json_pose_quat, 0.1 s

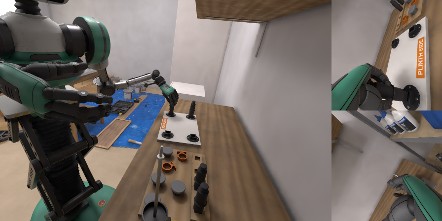R 459 -52 410, 17 99 -3, 91 -17 -39, 96, tips 15 -12 123, 21 106 124, 4 106 125, -13 107 122, -28 104 102. L 220 624 104, 27 29 -92, -93 33 -17, 25, tips 9 -29 123, 21 -68 125, 4 -71 127, -13 -61 121, -28 -64 109. Base. Camera 748 -215 503, -51 75 -42, 80 59 9
{"right": {"position": [0.459, -0.052, 0.410], "rotation": [0.546, -0.628, -0.344, -0.434], "gripper": 0.096, "thumb": [0.015, -0.012, 0.123], "index": [0.021, 0.106, 0.124], "middle": [0.004, 0.106, 0.125], "ring": [-0.013, 0.107, 0.122], "little": [-0.028, 0.104, 0.102]}, "left": {"position": [0.220, 0.624, 0.104], "rotation": [0.198, -0.577, 0.791, 0.038], "gripper": 0.025, "thumb": [0.009, -0.029, 0.123], "index": [0.021, -0.068, 0.125], "middle": [0.004, -0.071, 0.127], "ring": [-0.013, -0.061, 0.121], "little": [-0.028, -0.064, 0.109]}, "base": [0.000, 0.000, 0.000]}

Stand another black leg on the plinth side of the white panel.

{"left": {"position": [0.220, 0.624, 0.095], "gripper": 0.010, "thumb": [0.012, -0.044, 0.119], "index": [0.021, -0.060, 0.123], "middle": [0.004, -0.063, 0.125]}}
